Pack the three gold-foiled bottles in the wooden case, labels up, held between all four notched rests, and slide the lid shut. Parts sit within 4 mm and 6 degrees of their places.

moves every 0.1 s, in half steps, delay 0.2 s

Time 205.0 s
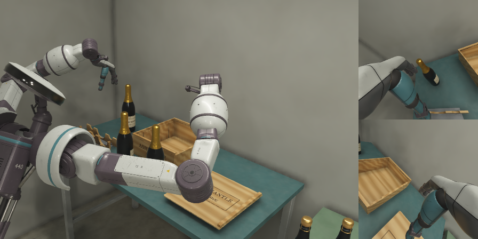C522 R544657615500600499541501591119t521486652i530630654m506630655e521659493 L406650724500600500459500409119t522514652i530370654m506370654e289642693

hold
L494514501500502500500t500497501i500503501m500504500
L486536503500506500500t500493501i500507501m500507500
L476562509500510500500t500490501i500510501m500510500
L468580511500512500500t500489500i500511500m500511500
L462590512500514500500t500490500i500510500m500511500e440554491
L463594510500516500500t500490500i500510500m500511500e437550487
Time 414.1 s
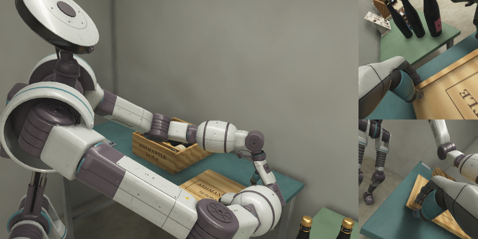C522 R555725527482597517429476566015t521541654i530576655m505576655e526645418 L598726572482597517429476567015t521459654i530424655m506424655e483665612

Rt501514497i500494497m501498498 Lt503477492i499513495m501505497
Rt502523493i500489495m501495497
Rt503525491i499485494m501493497 Lt503477491i500514494m501507497
Rt502523492i499485495 Lt502476491i500516494m500508497
Lt502477492
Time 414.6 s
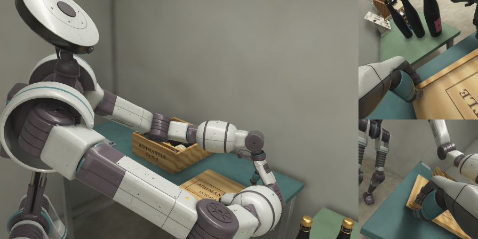C522 R555725526482597517429476566011t522543653i530574655m506575654e526645418 L598726572482597517429476567012t521458653i530425655m506425654e483665612

Lt502476491
Rt503521493
hold
R500498500 L500496500
R500494500t502520493i500486495 L500492500
R500486500 L500486500
R500478500 L500476500
R500460500502500501500t502520494 L500460500502500501500
R500444500502500504500e504476486 L501442498502500504500
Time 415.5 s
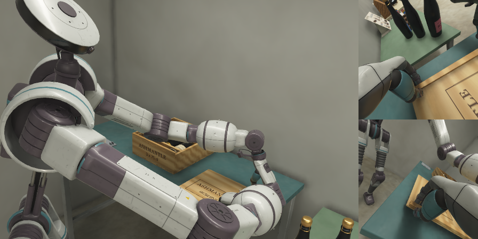C522 R555724526482597516429476566011t521543653i530574655m506575654e526644417 L598725572483597516429476567011t521457653i531426654m506425654e483665613

R503434502504500505500e506472487 L503434502504500505500
R505436510504502505500e507478497 L506436509506500506500
R512448531504502505500t503519494i499487495m500493497e510488518 L514450527506502506500
R519460552504502505500t503518494e517492541 L524460545
R525476570e520498562 L529476563502504504500
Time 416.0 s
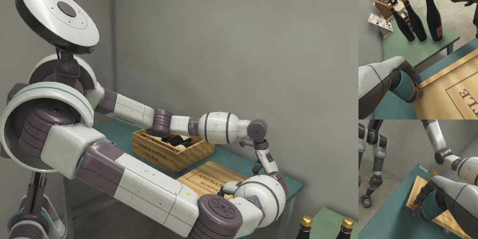C522 R556710527481596518430474566011t521543653i530574655m506575654e527639415 L599711573481596519430473566011t521458653i531426654m506425654e486659615

R528488576503502502500e520502571 L534488570
R530492577502504501500 L534490570502504504500
R529492575502504501500 L532490569
R526492575502504501500 L532490569503504502500
R528492576503504499500e511498577 L531492571
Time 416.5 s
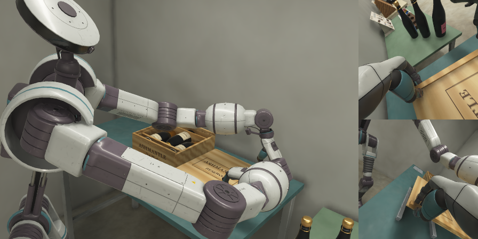C522 R562704544479596520432471567011t522543653i529575655m506575654e532638430 L606705589479596520432471568011t521458653i531426654m506425654e492650614

R528492576503504499500e510494579 L534490570502504501500
R527492573503504499500e507494580 L532492569
R522494563502504501500 L527492555504504500500
R518494551 L521494546
R516496543503504499500 L517496534
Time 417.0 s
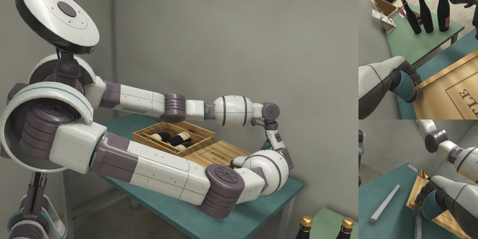C522 R569702564478595522434469568011t522543653i529575655m506575654e534638451 L615703607479595521435470570011t521458653i531426654m506425654e501637607

R512496533 L510496522e542430436
hold
R502498504500502500500 L498500499503502502500t504476492i499515495
hold
Rt500518494 L499500497
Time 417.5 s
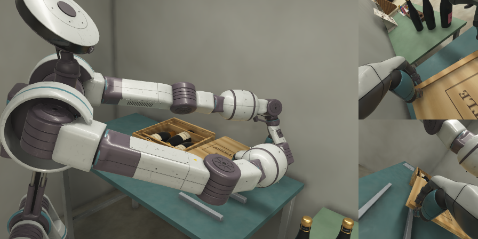C522 R572701573478595523435468569011t523543653i529575655m506575654e534637463 L619702615479595522435470570011t521458653i530426654m506425654e511622595

hold
hold
Lt504477492i499513495m501506498
R500498504 L497500498e494514513
R496500510 L492502505e485526528
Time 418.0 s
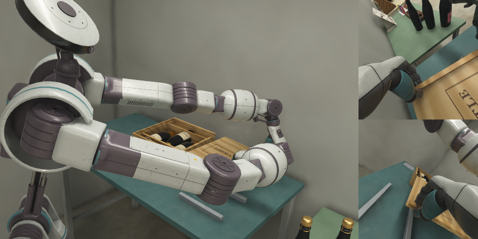C522 R572701574479595523435469570011t523543653i529575655m506575655e534637463 L618702616479595523436469570012t521458653i530426654m506426654e511621594

R493502515 L487506513e480532537
R490502520502500501500 L486508519e480528537
R486504522t499518494 L484506518501498503500e481526535
R486504522 L481508519e480524532
R486502519502500501500 L481506519e478522531
